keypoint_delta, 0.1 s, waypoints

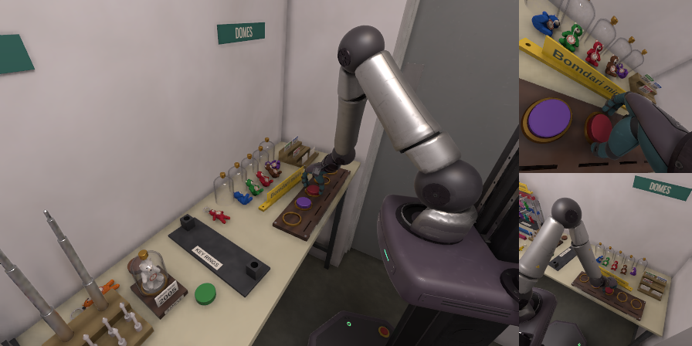R 221 606 841, 9 99 7, -61 0 80, 63, tips 15 7 125, 23 86 125, 6 86 125, -10 41 60, -22 41 54. Base. Camera 1499, 0 54 84, 100 0 0

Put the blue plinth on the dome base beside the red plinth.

R475482460501500494497500502t500500500i500501500m500500500r500500503l501498503 B499500500
